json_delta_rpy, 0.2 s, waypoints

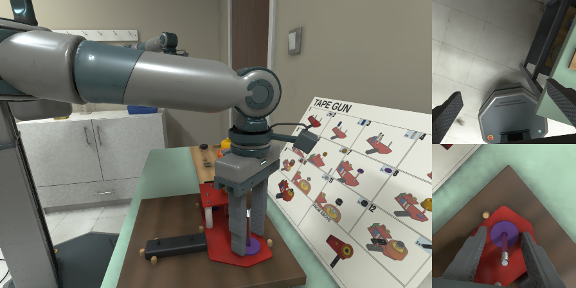R 302 -857 48, 0 0 -100, -98 -21 0, 53. L 590 -12 240, 0 0 -100, 0 -100 0, 128. Base. Camera 56 -1098 334, 57 77 -30, 80 -60 -3

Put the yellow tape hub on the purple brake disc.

{"right": {"position": {"x": -0.5, "y": -0.2, "z": 35.0}, "rotation": {"roll": -0.1, "pitch": 0.1, "yaw": 0.0}}, "left": {"position": {"x": -0.1, "y": 0.2, "z": 0.1}}, "base": {"forward": 0.1, "left": 0.0, "turn_left": 0.0}}
